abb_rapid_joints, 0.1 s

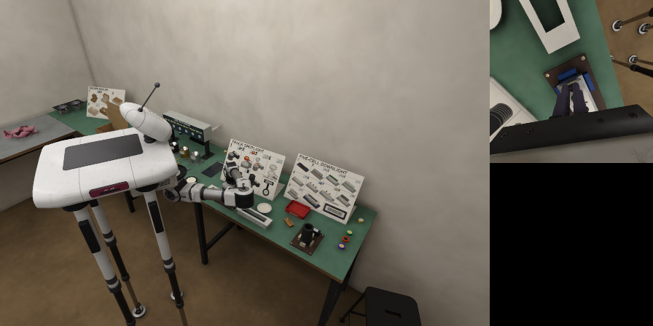R joints 47 97 -100 131 -92 78 -22, 583 106 62, 0 0 -100, -96 -27 0, 8. Torso joints 676. Base. Camera 99 -1138 1247, 34 75 -57, 91 -42 0
MoveAbsJ [47.1,96.9,-100.2,131.2,-91.5,78.1,-22.0], vmax, fine, tool0;
g_MoveTo 7.8;
Set_torso [675.5];
Set_base [0.0,0.0,0.0];

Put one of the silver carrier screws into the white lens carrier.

MoveAbsJ [47.1,96.6,-100.3,131.1,-91.6,78.1,4.1], vmax, fine, tool0;
g_MoveTo 0.0;
Set_base [0.0,0.2,0.0];
